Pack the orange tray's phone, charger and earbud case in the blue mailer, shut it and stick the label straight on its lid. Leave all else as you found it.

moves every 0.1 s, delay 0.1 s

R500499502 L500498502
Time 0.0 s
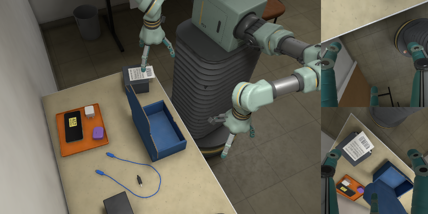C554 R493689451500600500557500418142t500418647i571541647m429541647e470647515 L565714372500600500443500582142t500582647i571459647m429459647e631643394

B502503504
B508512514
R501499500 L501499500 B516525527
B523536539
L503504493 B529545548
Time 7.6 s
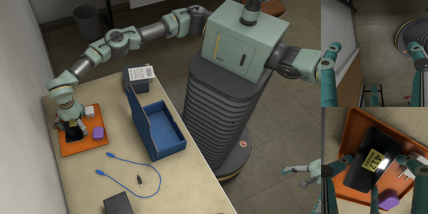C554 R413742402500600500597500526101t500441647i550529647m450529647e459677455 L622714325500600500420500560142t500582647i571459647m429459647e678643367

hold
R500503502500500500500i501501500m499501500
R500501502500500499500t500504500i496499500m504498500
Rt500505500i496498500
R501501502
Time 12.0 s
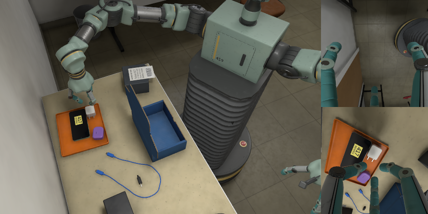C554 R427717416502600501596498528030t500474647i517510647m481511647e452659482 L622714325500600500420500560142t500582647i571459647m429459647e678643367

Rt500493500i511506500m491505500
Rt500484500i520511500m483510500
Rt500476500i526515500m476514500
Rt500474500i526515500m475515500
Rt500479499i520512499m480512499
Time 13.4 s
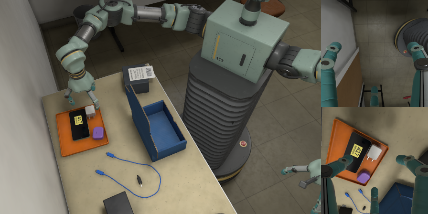C554 R427717417502600501596498528101t500441647i551529646m450529646e452659482 L622714325500600500420500560142t500582647i571459647m429459647e678643367

hold
hold
R501498502
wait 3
R499504492498500501500
R497510480496500501500
R495519465493500502500
R493525453491500502500
R493529448490500503500
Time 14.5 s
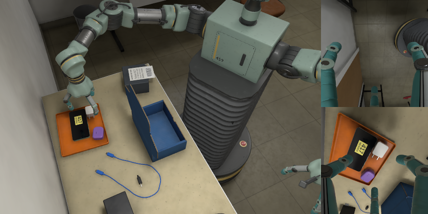C554 R426721408500600495596501528101t500441647i551529646m450529646e452663476 L622714325500600500420500560142t500582647i571459647m429459647e678643367

R493529449490501503500
R495527461492501502500
R497525474494500502500
R498524487496500501500
R500524495
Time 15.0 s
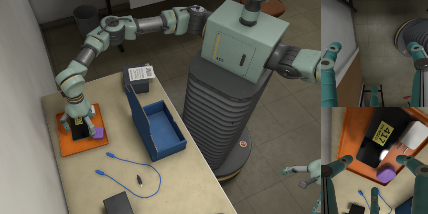C554 R423732393497599486596506527101t500441647i551529646m450529646e454671466 L622714325500600500420500560142t500582647i571459647m429459647e678643367

R500521499
R500518501
R498511501
R497506500
R492501499
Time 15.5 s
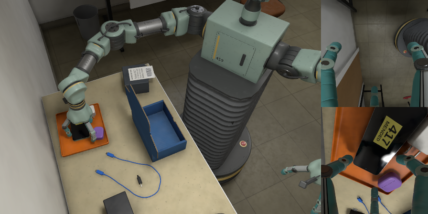C554 R423739392497599485596507527101t500441647i551529646m450529646e454675465 L622714325500600500420500560142t500582647i571459647m429459647e678643367

R488499498
R484499498
R484499498
R487499499
R492496501
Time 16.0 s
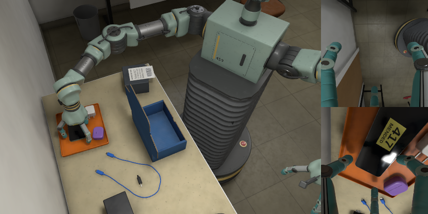C554 R418739391498599485596507527101t500441647i551530646m450529646e456676461 L622714325500600500420500560142t500582647i571459647m429459647e678643367

R497487503
R500476507501500500500t500498500i502500501m498501501
R498470519505500499500i501501500m498501500
R493471532510500498500i501501500
R491476537513500498500
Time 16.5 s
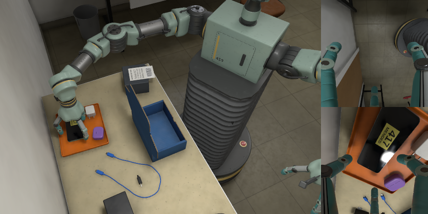C554 R416733393498599487596506527104t500440647i552530647m448530647e457673460 L622714325500600500420500560142t500582647i571459647m429459647e678643367

R490482534512500498500
R494488523
hold
R500497507
hold
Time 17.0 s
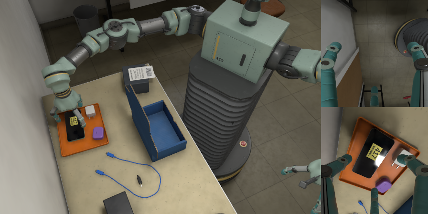C554 R413728403500600499596500528105t500440647i552530647m448530646e457668459 L622714325500600500420500560142t500582647i571459647m429459647e678643367

hold
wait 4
R502499502
hold
hold
hold
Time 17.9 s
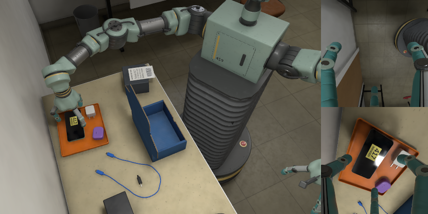C554 R413728404500600499596500528105t500440647i552530647m448530646e457668460 L622714325500600500420500560142t500582647i571459647m429459647e678643367

R501509502501499500500t500502499i499499500m502499500
R501518502t500506500i494496501m506496501
R502526501501498500500t500501500i499500500m501499500
R502527501i499500500
R502525501t500498500i501501500
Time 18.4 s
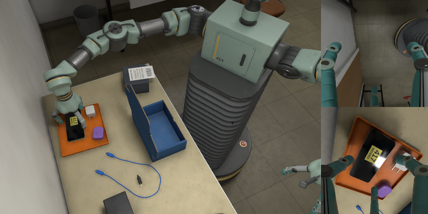C554 R413733404500600500596500529098t500443647i550529647m451528647e457670459 L622714325500600500420500560142t500582647i571459647m429459647e678643367

R501521502i501500500
R501519502
R501517502
R501513502
hold
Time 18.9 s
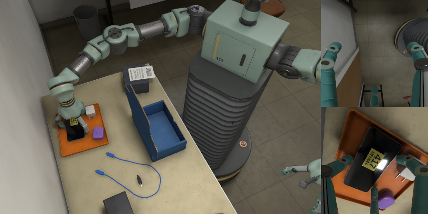C554 R413741404500600501596500529101t500441647i551529647m449529646e457676459 L622714325500600500420500560142t500582647i571459647m429459647e678643367

R501503502
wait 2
Rm500500501
Ri500501500
R501502502500500499500
Rt500504500i496499500m504498501
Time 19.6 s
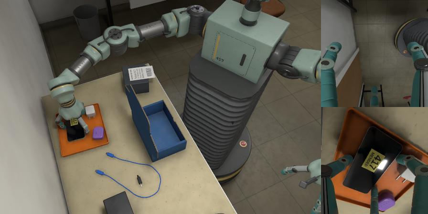C554 R413742403500600500596499529101t500441647i551529647m449529646e457676459 L622714325500600500420500560142t500582647i571459647m429459647e678643367

R501502501501500499500t500505500i495498500m504498500
hold
Ri496497500m504498500
Rt500499500i501500500m504497500
Ri501500500m504497500
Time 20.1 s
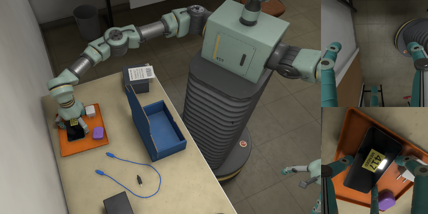C554 R413742403501600501596499529096t500443646i548528646m452528646e458677457 L622714325500600500420500560142t500582647i571459647m429459647e678643367

hold
Rm505497500
hold
hold
Rm505497500
hold
hold
Rm505497500
hold
hold
Rm504497500
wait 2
Rt500507500i493496500m507495500
Rt500514500i485492499m514491499
R500501503500500499500t500519499i479488498m520487497
